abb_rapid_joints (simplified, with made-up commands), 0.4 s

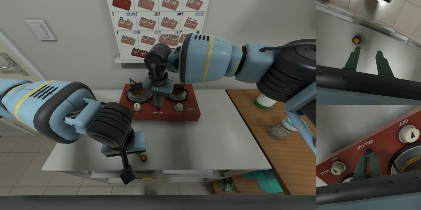R joints 131 10 -100 82 -82 82 -94, 542 -2 114, 1 0 -100, 26 96 0, 9. L joints 124 31 -97 135 85 -84 112, 333 91 78, 0 -1 -100, -12 99 -1, 37. Torso joints 314. Base. Head 0 50. Camera 220 0 481, 64 0 -76, 0 -100 0
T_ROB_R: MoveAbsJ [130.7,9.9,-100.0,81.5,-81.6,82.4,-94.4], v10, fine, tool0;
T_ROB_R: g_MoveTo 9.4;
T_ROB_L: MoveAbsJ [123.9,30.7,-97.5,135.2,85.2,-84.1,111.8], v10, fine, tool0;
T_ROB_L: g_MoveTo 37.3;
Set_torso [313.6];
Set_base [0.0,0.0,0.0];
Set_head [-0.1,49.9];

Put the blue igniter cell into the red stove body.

T_ROB_R: MoveAbsJ [129.9,9.9,-100.4,81.5,-82.4,81.7,-94.2], v30, fine, tool0;
T_ROB_R: g_MoveTo 0.3;
Set_base [-0.2,-0.2,0.0];
Set_head [-0.1,49.7];
